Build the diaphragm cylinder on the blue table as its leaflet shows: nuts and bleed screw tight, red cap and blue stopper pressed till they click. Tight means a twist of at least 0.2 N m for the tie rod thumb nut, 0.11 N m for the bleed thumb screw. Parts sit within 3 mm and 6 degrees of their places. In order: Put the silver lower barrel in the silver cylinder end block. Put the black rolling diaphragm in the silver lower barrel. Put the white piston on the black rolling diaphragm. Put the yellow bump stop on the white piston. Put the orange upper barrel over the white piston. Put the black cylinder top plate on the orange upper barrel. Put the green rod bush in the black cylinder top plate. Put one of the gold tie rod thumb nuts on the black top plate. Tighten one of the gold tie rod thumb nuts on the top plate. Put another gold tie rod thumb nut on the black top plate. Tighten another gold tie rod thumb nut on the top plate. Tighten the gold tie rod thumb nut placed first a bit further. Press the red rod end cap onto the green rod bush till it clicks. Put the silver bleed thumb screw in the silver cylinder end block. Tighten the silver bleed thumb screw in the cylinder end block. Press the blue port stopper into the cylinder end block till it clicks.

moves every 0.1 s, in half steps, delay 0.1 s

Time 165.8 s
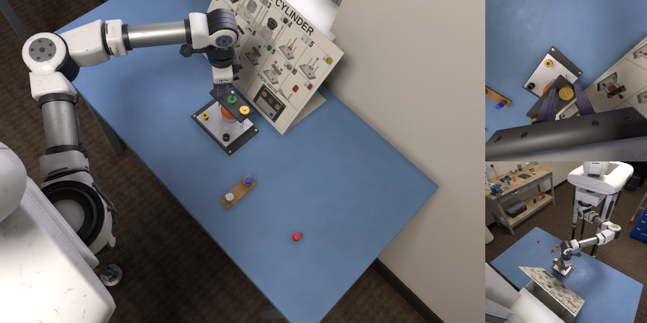C567 R504728399500600500478500598032e415673377

R502500500498388500500
R500500500500388500500
R500500500500388500500
R500500498500388498500
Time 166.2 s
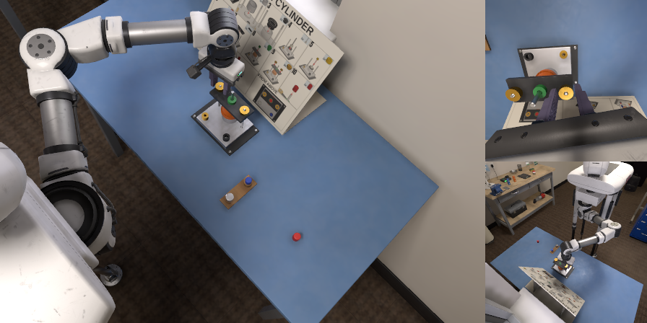C567 R504728399500600500415500552032e416669376

R500500500500388500500
R500500500500388500500
R500500500498388500500e502480494
R500500500498408498487
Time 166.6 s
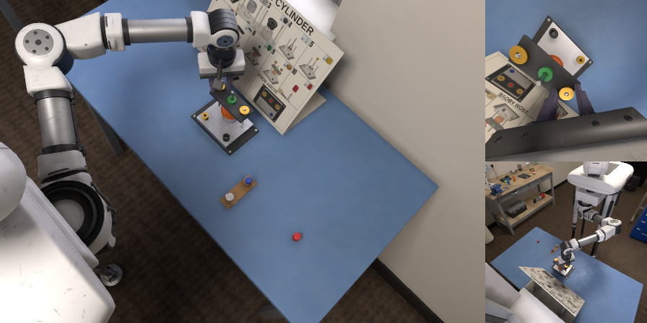C567 R504728399500600500403500475032e416663374

R500500500500444500500
R500500500500474500500
hold
R500500500500498500500
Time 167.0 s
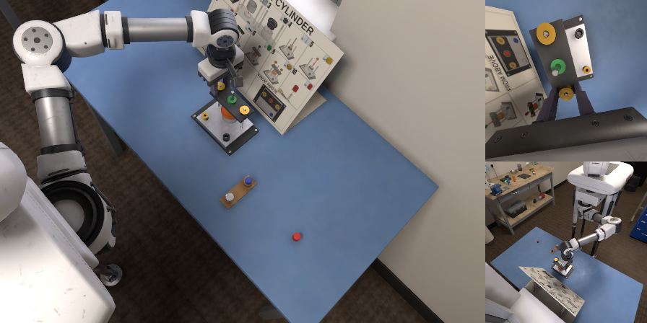C567 R504728399500600500424500435031e417661374

hold
hold
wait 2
R500500500500544500500
R500500500500588500500
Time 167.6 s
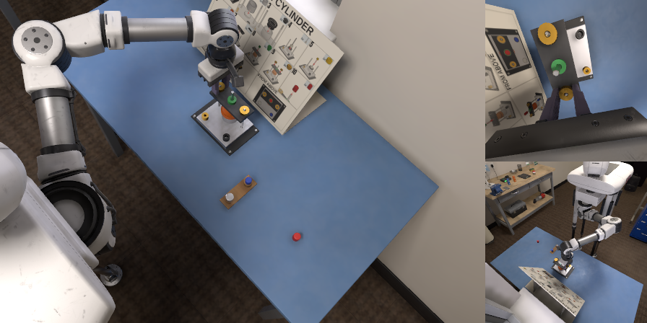C567 R504728399500600500425500434024e417661374

R500500502502610500500
R500500502502612500500
R500500502502612500500
R500500502500612500500
